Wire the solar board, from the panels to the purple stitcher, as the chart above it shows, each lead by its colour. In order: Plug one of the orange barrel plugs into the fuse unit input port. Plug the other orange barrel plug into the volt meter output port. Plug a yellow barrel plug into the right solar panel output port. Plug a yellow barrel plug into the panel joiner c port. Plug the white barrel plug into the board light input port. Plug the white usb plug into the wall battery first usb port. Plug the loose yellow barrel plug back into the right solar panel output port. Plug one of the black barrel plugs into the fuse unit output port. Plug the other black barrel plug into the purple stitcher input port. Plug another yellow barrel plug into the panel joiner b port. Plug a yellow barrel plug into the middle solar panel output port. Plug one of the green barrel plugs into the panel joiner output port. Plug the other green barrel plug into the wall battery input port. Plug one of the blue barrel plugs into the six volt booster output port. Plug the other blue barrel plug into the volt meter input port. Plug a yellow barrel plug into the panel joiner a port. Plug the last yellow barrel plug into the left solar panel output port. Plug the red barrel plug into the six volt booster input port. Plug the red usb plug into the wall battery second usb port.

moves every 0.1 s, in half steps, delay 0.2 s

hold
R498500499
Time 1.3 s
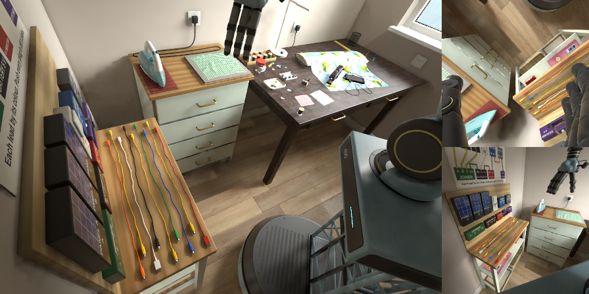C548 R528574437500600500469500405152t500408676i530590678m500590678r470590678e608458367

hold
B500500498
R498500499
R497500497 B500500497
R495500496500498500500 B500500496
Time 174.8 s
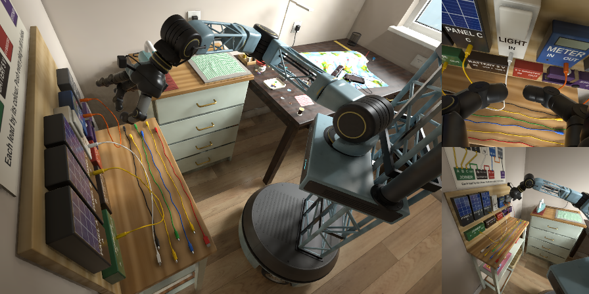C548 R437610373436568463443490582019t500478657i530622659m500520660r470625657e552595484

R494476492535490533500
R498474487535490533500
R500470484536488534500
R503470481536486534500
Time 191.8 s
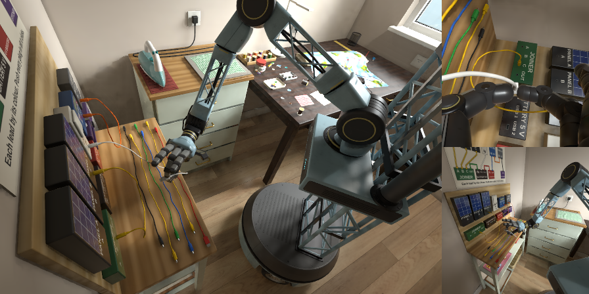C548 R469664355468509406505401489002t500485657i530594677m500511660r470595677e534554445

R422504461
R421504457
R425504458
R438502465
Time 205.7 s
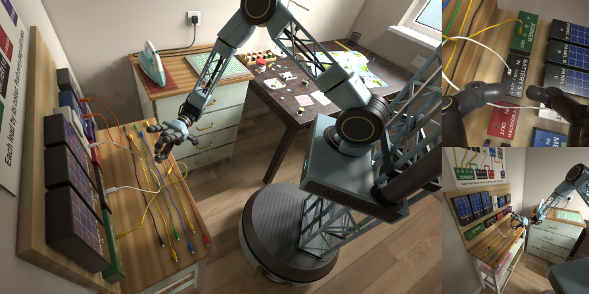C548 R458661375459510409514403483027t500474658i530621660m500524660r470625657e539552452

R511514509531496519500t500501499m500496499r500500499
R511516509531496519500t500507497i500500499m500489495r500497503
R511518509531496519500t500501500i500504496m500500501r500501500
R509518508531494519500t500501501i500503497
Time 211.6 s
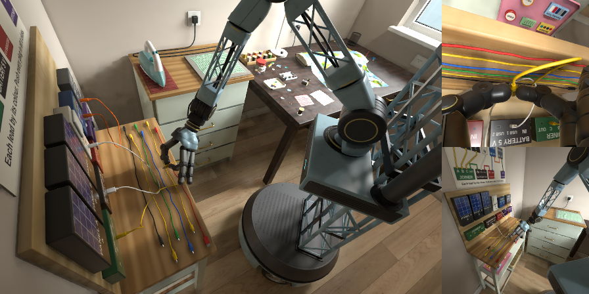C548 R466684382455570446573495432005t500482658i530604673m500510660r470602673e544530431

Re507506525
Re510510538
Re513514543
Re513516546
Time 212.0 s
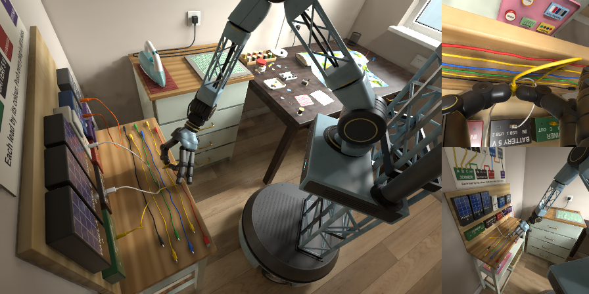C548 R466685382455571446573495432005t500482658i530604673m500510660r470595676e545531436

Re513518546
Re514518544
Re516520546
Re516522546
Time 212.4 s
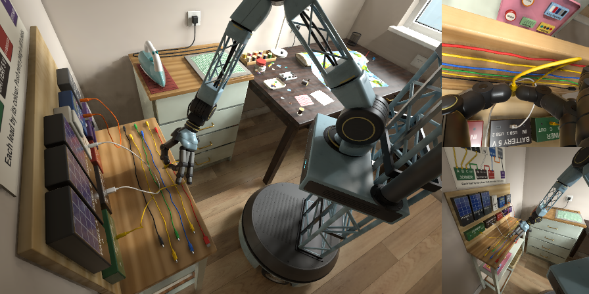C548 R466685382455571446573495432005t500482658i530604673m500510660r470595676e547534443

Re516522546
Re516524546
Re516526546
Re516528546
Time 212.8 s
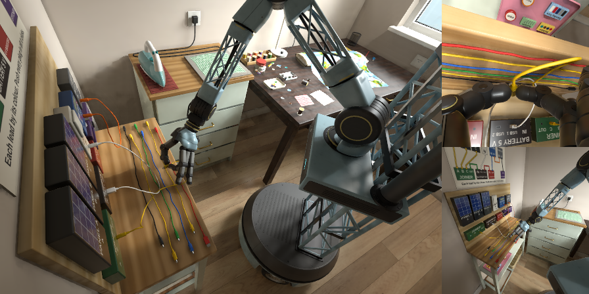C548 R466685382455571446573495432005t500482658i530604673m500510660r470595676e551540455

Re516530546
R500498500e516530543
Re516530540
Re515530537
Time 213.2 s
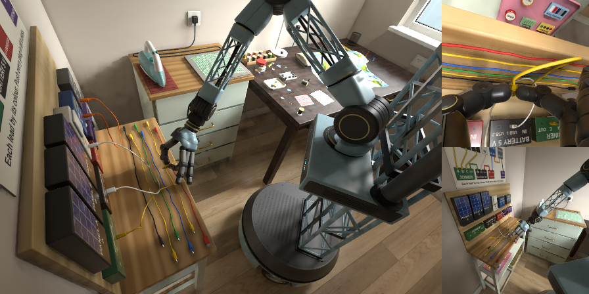C548 R466685382455571446573495432005t500482658i530604673m500510660r470595676e555546464

hold
R500496497e518536540
R501486493503502503500e533562569
R498468493507504504500t500507497m500489494e548578585
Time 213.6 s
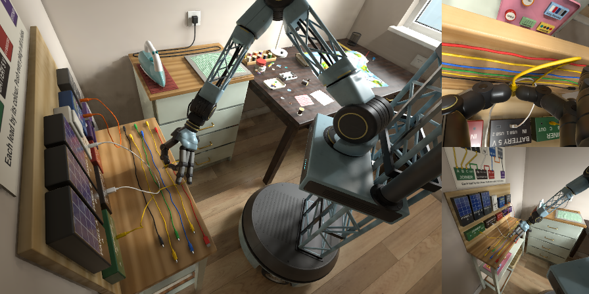C548 R466685382455571446573495432005t500482658i530604673m500510660r470595676e557551471

R496446489510504506500t500508496m500487493e543560564
R498432475515504507500t500509495m500485491e526526531
R494418468522508511500m500486492r500499500
R493412462526512512500m500485491
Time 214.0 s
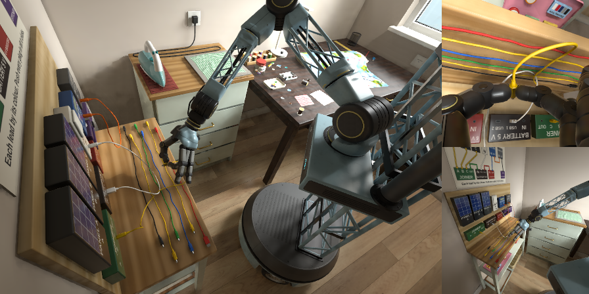C548 R465676380451572451572501430004t500482658i530604673m500510660r470595676e565562484

R490410457529512515500t500511494m500483489
R490412454531512516500t500512493m500481488
R491414452531514516500t500513492m500480486r500501500e466426423
R491414452532514518500e467420410
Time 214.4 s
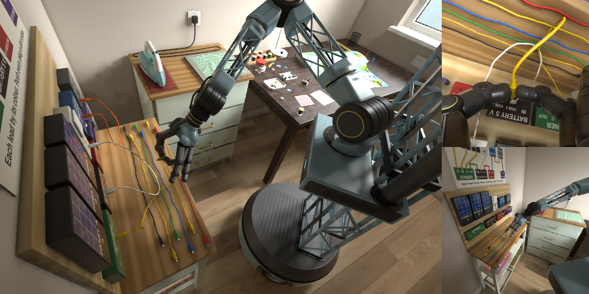C548 R463660373442575468566519427004t500482658i530604673m500510660r470594677e564556479

R491416452532512518500t500515492m500478486e469414399
R490416451532512518500e474414390
R488416453532514518500e476420384
R485426453529514515500e477438387
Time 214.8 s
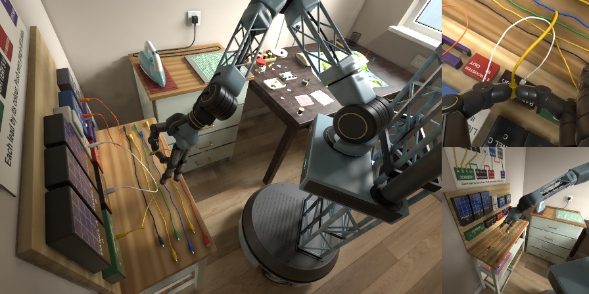C548 R461641364431572491555544429004t500482658i530604673m500510660r470595676e558539461

R477442453526512512500e470458397
R466470457521508510500e460484409
R455496458515506507500e447510427
R446520461509504505500e441532443
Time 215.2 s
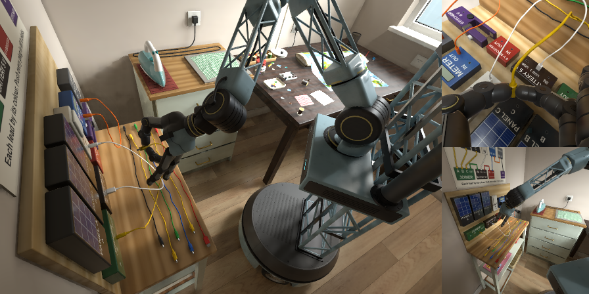C548 R456623353423562513542565437004t500483659i530604673m500510661r470595677e550525435

R444536464e440544459
R450540472502500501500e448546468
R460534479e462538477
R471524485e473526485
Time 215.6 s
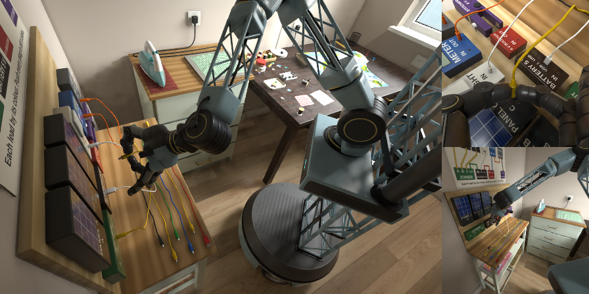C548 R445628345422559519539570440004t500483659i530604673m500510661r470595677e538533425

R482512490e484516491
R491504495t500513491m500480487r500499500
Rt500510494i500503498m500485491r500498501
Rt500507495m500489494
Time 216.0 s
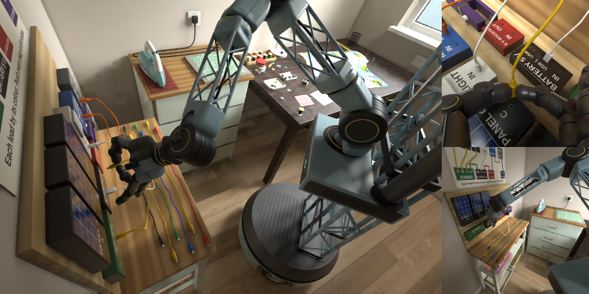C548 R439632342421559519538570440004t500483659i530604673m500510661r470595677e534537423

Rr500499500
hold
Ri500504497m500489493r500501499
hold
